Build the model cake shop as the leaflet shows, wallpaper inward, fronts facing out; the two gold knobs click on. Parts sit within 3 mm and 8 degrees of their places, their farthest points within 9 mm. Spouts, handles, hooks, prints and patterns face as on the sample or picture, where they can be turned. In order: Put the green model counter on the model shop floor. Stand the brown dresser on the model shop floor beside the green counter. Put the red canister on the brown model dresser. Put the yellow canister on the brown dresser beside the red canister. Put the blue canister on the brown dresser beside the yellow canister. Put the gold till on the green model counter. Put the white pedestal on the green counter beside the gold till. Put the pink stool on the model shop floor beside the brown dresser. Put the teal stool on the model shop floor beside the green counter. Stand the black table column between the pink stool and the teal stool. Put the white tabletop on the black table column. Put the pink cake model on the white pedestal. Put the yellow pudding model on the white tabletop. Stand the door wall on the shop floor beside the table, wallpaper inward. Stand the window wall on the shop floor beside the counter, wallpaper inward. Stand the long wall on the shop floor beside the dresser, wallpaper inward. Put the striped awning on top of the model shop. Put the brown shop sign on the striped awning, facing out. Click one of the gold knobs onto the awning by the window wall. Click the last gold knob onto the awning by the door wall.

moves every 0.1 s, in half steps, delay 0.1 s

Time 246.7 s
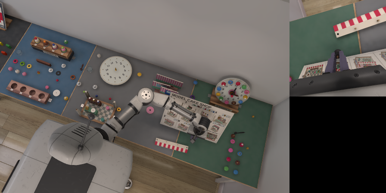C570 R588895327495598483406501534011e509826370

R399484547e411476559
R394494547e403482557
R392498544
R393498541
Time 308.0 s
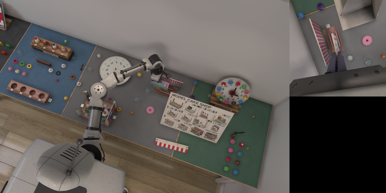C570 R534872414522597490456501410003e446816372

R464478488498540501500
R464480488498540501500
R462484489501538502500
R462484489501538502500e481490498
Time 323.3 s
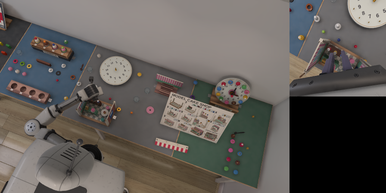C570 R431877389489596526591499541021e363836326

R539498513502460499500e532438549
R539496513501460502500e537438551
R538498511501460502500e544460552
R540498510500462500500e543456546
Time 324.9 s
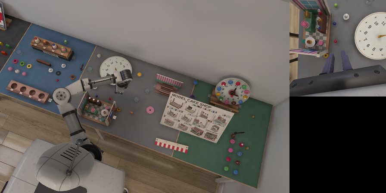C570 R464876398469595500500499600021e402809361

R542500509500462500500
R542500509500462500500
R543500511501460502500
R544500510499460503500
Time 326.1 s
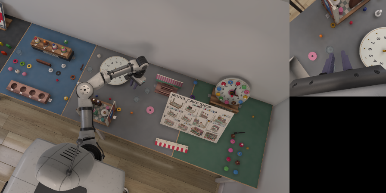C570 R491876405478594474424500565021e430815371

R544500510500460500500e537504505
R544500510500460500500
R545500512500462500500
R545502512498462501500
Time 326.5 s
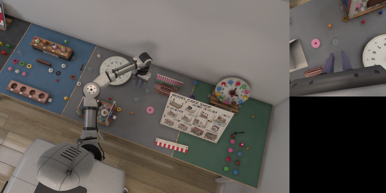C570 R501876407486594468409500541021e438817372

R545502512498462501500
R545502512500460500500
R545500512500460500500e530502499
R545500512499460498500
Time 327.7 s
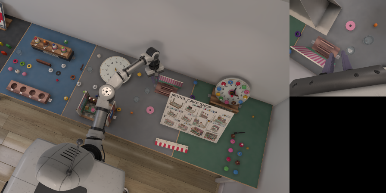C570 R529877415516592465409500458021e457823371

hold
hold
R518502505499484498500e503492496
R536502512499468498500e514496496
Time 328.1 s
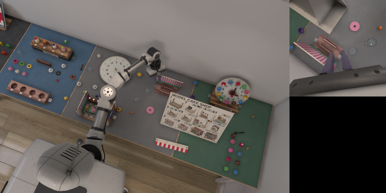C570 R531877416518592466411500453021e458823371

R545502516499460498500
R547502516499460498500
R545504516500460500500
R545502516500460500500
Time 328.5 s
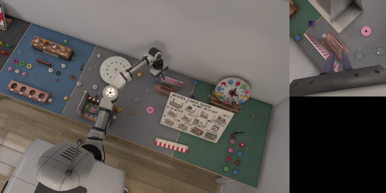C570 R540877418527592470426500432021e462823370

R544504515499462498500
R543504515501462497500
R540504514501464497500
R536504512499470498500
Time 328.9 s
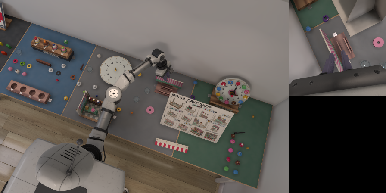C570 R549878422534591479448500414021e466824369

R527506510500478500500
R518508509500484500500
R509504505
R503502501500496500500
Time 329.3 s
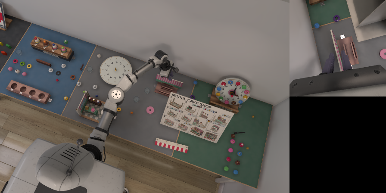C570 R555879424538591485464499407021e470825368

Re496494500
hold
hold
R508516498
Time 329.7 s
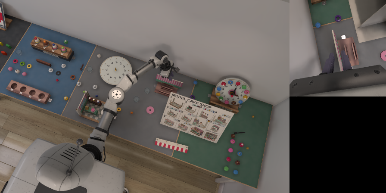C570 R555880424538591486466499406021e470825368

R514530498
R518538496
R515534495
R511526495
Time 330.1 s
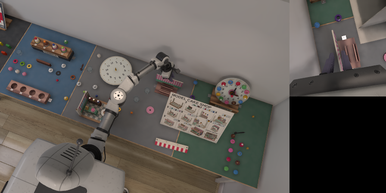C570 R557885423538591485466499406021e472828367

R507518497
hold
hold
hold
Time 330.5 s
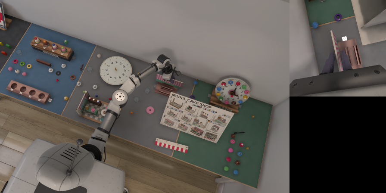C570 R559889423538591485466499406021e474830367

R500500500502500499479
hold
hold
hold
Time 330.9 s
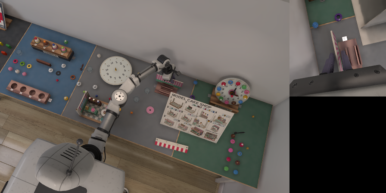C570 R559889423539591486466500406021e473830367

hold
hold
hold
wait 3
R500480500
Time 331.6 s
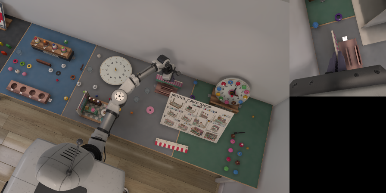C570 R559889423539591486466500406003e473830367

R498456501
R490432498e484458503
R477422493e460448508
R447424485e418444518
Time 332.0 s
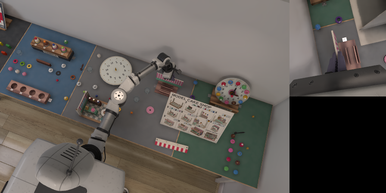C570 R559881423539591486465500406003e472825368

R419438474497500499500e384446521
R402452469
R396460467
R395468465
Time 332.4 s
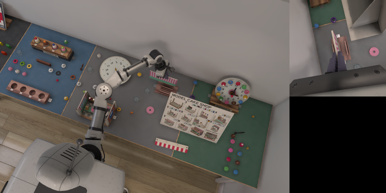C570 R544867418539591486466501406003e450814371

R393474464498500501500
R391478465e386474478
R392480467e391472469
R392482467e395478463
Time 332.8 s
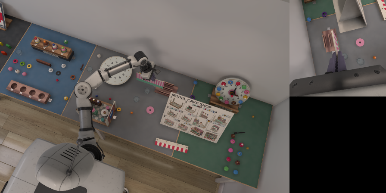C570 R522862410539591487466501406003e425808368

R389484466e399484459
R389486466e401488453
R389486466e406490449
R392488467e410494445
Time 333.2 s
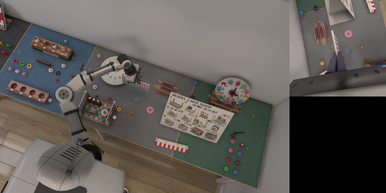C570 R499858403539591487466500406003e403804360

R390492468e414498439
R389494466e419500434
R389494466e424502432
R391494465498500501500e429504429
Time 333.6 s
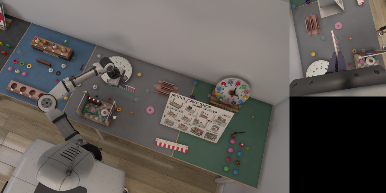C570 R476856396538591487466500406003e384803347

R392498467e435506427
R402502471e444510431
R415504474e454510440
R435508479e468510455
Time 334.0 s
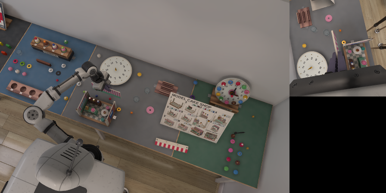C570 R454856389538591486466500406003e371804332

R457510487e479508470
R480508494
hold
hold
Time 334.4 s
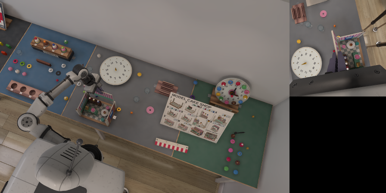C570 R444858386538591486466500406003e365806325

hold
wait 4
R503500501501500502500
R504502500503500507500
R504504498503502507500
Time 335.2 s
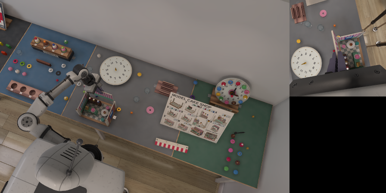C570 R445858386537592486466500406003e366806325

R502508499
R502510499
R502510499
R502506499
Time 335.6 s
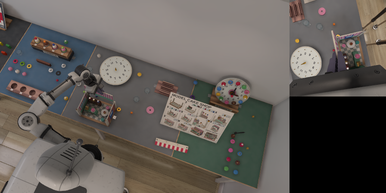C570 R445859385535593487465500406003e366805325

R502504499
R504504498
R502506499
R502508499500500500500
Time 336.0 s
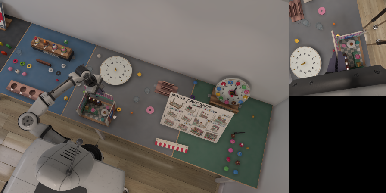C570 R445860385534593487466500406003e366805326

R500510500
R500510500498500496500
R498510501
R496510502499500494500
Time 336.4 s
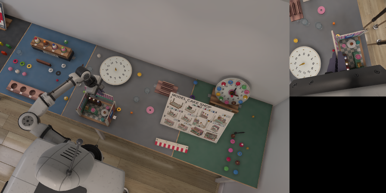C570 R445862385535593487466500406003e366807326

R496510502499500494500
R496508502
R498504501499500498500
hold
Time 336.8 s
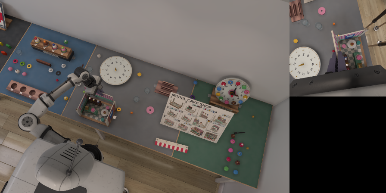C570 R445864386538592487466500406003e365809325

hold
R500510500
R500522500
R502536499e499510503
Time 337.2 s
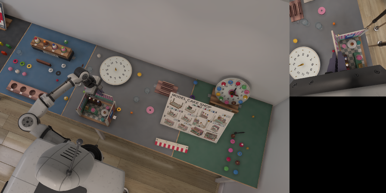C570 R445866386538591486466500406003e365810325

R500544500e500512504
R500552500
R500556500
R500552500
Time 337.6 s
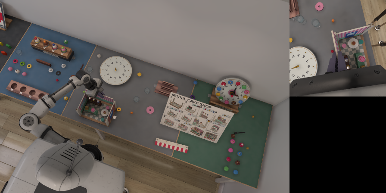C570 R445875386538591486466500406003e364813326

R500544500
R500534500
R500524500
R500512500
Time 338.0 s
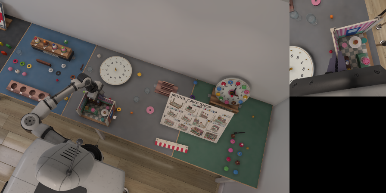C570 R445884386538591486466500406003e364819327

hold
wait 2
R500502500
R500504500
R500508500
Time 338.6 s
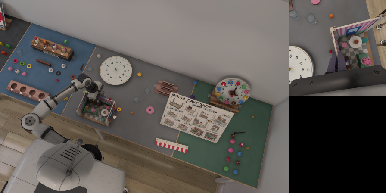C570 R445885386538591487466501406003e364820327

R500510500
R500512500e500498500
R500512500
R500500500
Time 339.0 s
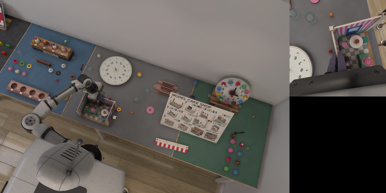C570 R445886386538591487466501406003e364820327

hold
hold
hold
hold
hold
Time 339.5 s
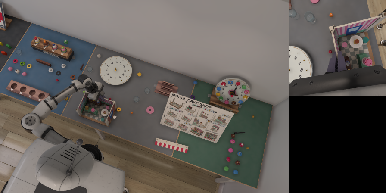C570 R445886386538591486466500406003e364820327

R500500500500500500512
hold
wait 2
R500498500
R500480500
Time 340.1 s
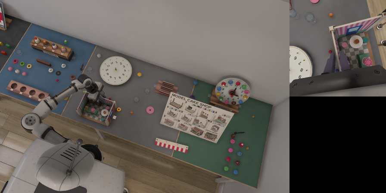C570 R445886386538591486466500406015e364820327

R502462499
R522454485501508502500
R547456469502518504540
R574468455502528504540
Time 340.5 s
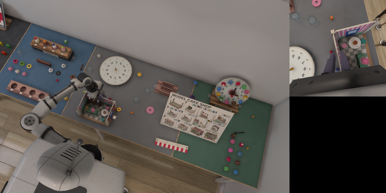C570 R446880385538592486464501407015e364817327

R587478446503534505540
R595488443503536505540e547478558
R596492442503536505540e556476562
R596496442504536505540e564482565
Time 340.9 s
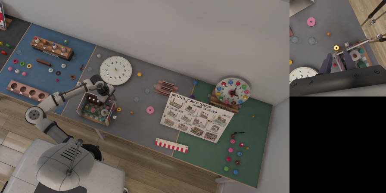C570 R463875374530593480444501417041e371812336

R598498441504536505540e569488567
R596502442504536505527e578488567
R597502444506536504500e589490567
R597504444506538504500e594492564
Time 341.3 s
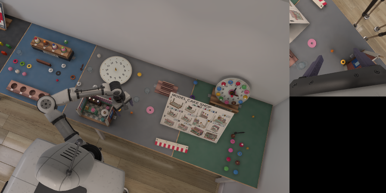C570 R483875362520595476424500435097e386809350

R596506442505538502500e605494559
R596510442505536502500e611496554
R595510444505536502500e619498546
R595512444505536502500e624500539
